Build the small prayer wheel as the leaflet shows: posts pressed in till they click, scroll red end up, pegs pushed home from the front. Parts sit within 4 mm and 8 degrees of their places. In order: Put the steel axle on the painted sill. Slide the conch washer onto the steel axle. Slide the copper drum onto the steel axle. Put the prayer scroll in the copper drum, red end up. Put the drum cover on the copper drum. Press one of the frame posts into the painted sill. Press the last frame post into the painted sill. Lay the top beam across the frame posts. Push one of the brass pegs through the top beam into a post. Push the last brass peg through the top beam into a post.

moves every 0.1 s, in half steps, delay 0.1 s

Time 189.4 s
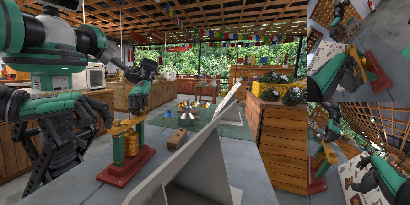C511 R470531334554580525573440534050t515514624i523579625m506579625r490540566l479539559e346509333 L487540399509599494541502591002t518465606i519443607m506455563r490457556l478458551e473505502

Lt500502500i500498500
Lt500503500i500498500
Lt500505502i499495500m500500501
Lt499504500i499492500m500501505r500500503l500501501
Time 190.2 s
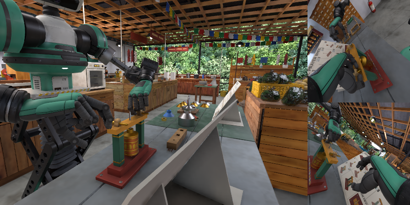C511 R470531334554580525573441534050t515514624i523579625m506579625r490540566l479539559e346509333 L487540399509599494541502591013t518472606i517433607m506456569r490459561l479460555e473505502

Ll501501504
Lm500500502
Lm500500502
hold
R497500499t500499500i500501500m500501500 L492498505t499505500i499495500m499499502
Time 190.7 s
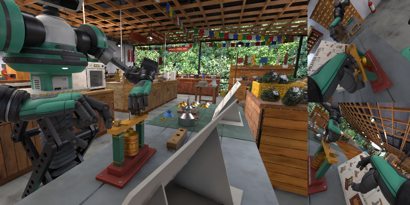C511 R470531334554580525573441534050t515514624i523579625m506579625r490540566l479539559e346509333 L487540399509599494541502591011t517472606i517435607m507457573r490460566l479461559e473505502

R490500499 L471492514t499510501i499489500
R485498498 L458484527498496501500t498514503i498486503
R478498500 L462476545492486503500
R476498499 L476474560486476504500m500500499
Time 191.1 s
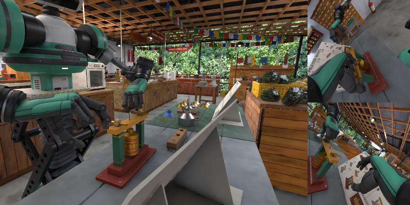C511 R468531334554580525573440534052t515513624i523580625m506580625r490540566l479539559e345509334 L481538402508599493539503592029t516483608i516422609m506456575r490460566l479461559e472505506

R474500500 L492476566483470506500
R474498500 L502480567481468507500
R475500497 L508482566480468510500
R475500497 L507482564480468510500
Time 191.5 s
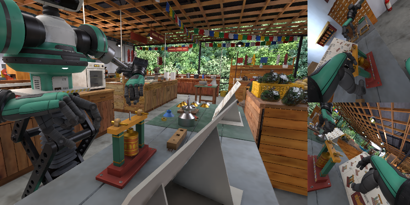C511 R462531334554580525573440534052t515513624i523580625m506580625r490540566l479539559e341508336 L480533415507598482519516597034t515487609i515420610m506456574r490460566l479461559e465500525

R475500497 L506482562481468507500
R477500498 L506482562483468506500
R482500497 L507482564481468507500
R485498498 L508482561481468507500
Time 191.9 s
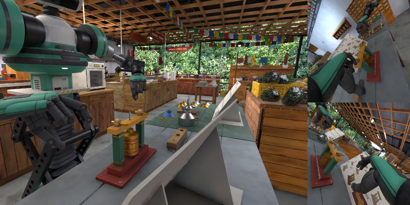C511 R458531333554580525573440534052t515513624i523580625m506580625r490540566l479539559e337508338 L481530427507595471496529596034t515487609i515420610m506456574r490460566l479461559e456485543

R486500500 L508484557483470506500
R490500499 L503486546487478506500
L500490526493488504500
hold
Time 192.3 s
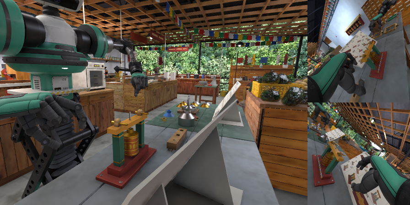C511 R455531333554580525573440534052t515513624i523580625m506580625r490540566l479539559e334508339 L482526438509592462477539589034t515487609i515420610m506456574r490460566l479461559e452455549

hold
L500502500500500500500
hold
hold
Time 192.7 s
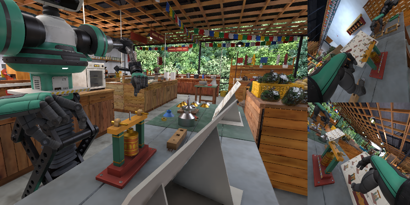C511 R455531333554580525573441534052t515513624i523580625m506580625r490540566l479539559e334508339 L482526438509592462476539589034t515487609i515420610m506456574r490460566l479461559e451454550

hold
hold
hold
hold
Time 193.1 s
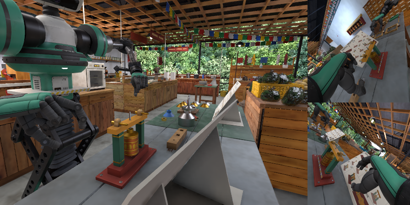C511 R455531333554580525573441534052t515513624i523580625m506580625r490540566l479539559e335508339 L482526438509592462476539589034t515487609i515420610m506456574r490460566l479461559e451454550

hold
hold
hold
hold
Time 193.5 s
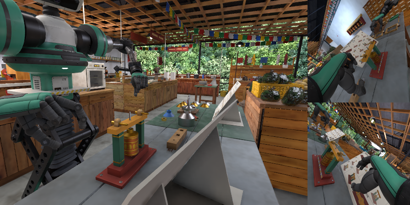C511 R455531333554580525573441534052t515513624i523580625m506580625r490540566l479539559e335508339 L482526438509592462476539589034t515487609i515420610m506456574r490460566l479461559e451454550

done
